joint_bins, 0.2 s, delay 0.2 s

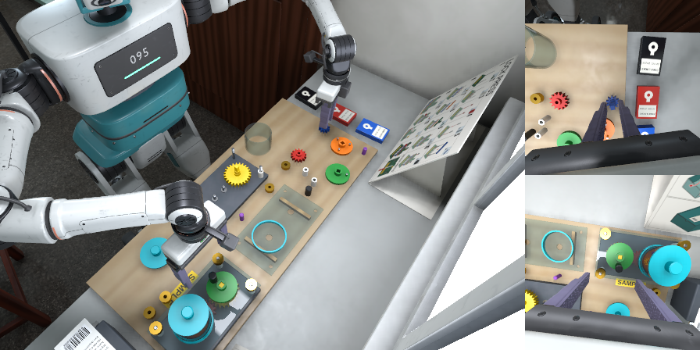R joints 96 35 -96 89 -86 87 -132, 511 -176 105, 1 0 -100, 8 -100 0, 106. L joints 96 72 -105 104 -90 81 -134, 427 389 56, 0 0 -100, -24 97 0, 26. Torso joints 308. Base. Camera 820 -324 909, -38 42 -82, 73 68 0

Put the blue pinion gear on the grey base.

128 128 128 128 128 128 128 211 128 128 128 128 128 128 128 1 128 128 128 128
